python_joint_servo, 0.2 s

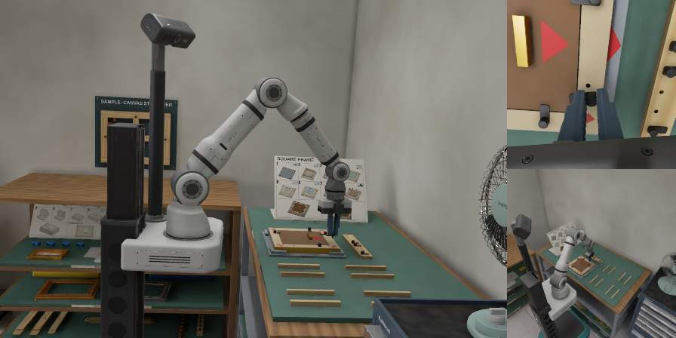R joints -14 34 106 0 39 92, 566 128 84, 1 0 -100, 98 21 1, 10. Torso joints 525. Base. Camera 217 -1526 567, 3 99 -16, 100 -2 5
arm.servo_j([-0.246, 0.589, 1.857, 0.002, 0.689, 1.601])
arm.gripper.move(0.010)
torso.move(0.525)
base.move(0.000, 0.000, 0.000)

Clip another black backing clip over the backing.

arm.servo_j([-0.250, 0.583, 1.868, 0.001, 0.688, 1.750])
arm.gripper.move(0.000)
